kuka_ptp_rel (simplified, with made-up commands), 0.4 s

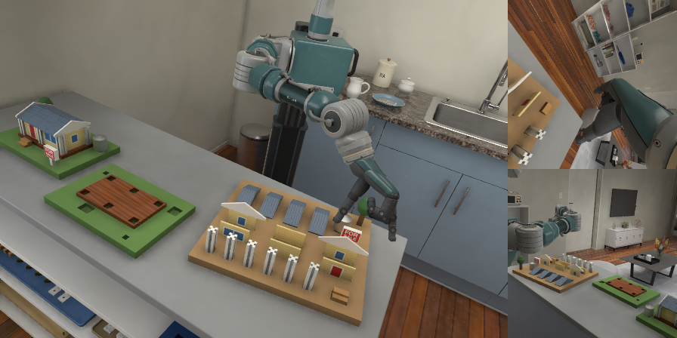R joints 96 12 -92 49 98 -50 -43, 767 36 1090, 40 -14 -91, 34 94 0, 67, tips 15 -9 124, 15 102 125, 6 43 74, -10 40 66, -21 39 60. Torso joints 723. Base. Camera 1323 -265 1538, -85 9 -53, 1 99 15

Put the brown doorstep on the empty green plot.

PTP_REL {A1 -5.19, A2 0.23, A3 -1.57, A4 0.53, A5 -2.02, A6 5.35, A7 -0.13}
GRIP(40.8)
SET_thumb({thumb_x 0.2, thumb_y 12.7, thumb_z -0.6})
SET_index({index_x 0.1, index_y -14.9, index_z -0.6})
SET_torso({t1 -3.8})
